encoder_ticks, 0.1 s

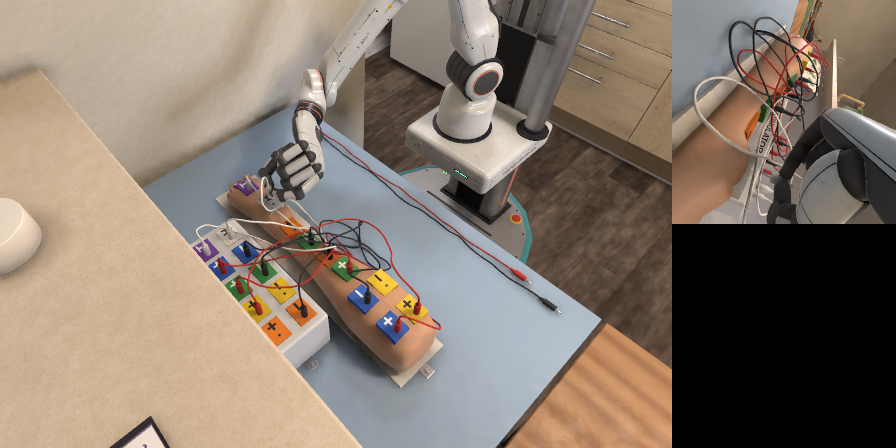R joints 23 14 124 89 72 122, 705 -51 144, 97 -6 -25, 8 99 6, 0, tips 26 53 154, 26 78 157, 9 64 88, -15 61 79, -32 60 72. Torso joints 361. Base. Camera 1013 553 860, -39 -48 -79, -74 67 -3
2314,2206,3462,3065,2869,3430,0,26,53,154,26,78,157,9,64,88,-15,61,79,-32,60,72,361,0,0,2048

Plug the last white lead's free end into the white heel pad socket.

2314,2223,3465,3071,2876,3408,0,28,63,149,28,69,152,9,64,88,-15,62,79,-31,60,72,361,0,0,2048
